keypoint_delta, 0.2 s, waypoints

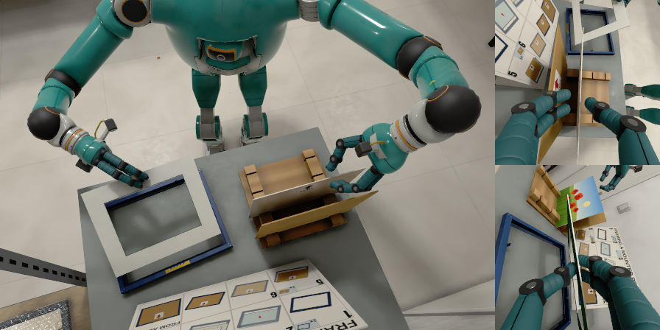R -230 706 287, 85 27 -45, 8 -91 -40, 0, tips 0 -7 144, 12 6 147, -12 6 146. L 190 614 263, -52 85 -9, -30 -8 95, 19, tips 0 19 146, 12 -18 146, -12 -18 146. Camera 858, 2 91 42, 100 -2 0

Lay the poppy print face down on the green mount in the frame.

R500500500500501500501501500t500521488i500482490m500485493 L500500500502501496499501504t500500500i500500500m500500500
